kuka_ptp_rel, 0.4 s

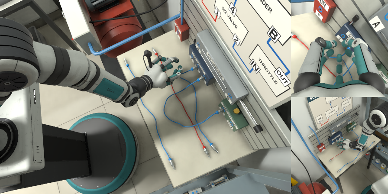R joints -9 50 118 -23 -52 112, 671 175 119, 78 43 -46, 35 -90 -26, 34, tips 0 -24 146, 22 -8 147, 14 20 146, -16 22 146, -24 -8 146. Torso joints 780. Camera 594 -171 884, -8 31 -95, 96 -23 -16

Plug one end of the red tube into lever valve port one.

PTP_REL {A1 2.93, A2 0.23, A3 -4.39, A4 -23.64, A5 5.09, A6 8.68}
GRIP(18.2)
SET_thumb({thumb_x 0.0, thumb_y 7.6, thumb_z -3.0})
SET_index({index_x -11.3, index_y 3.6, index_z -5.0})
SET_middle({middle_x -6.3, middle_y -9.5, middle_z -4.9})
SET_ring({ring_x 6.4, ring_y -8.7, ring_z -4.6})
SET_little({little_x 9.0, little_y 2.9, little_z -4.4})
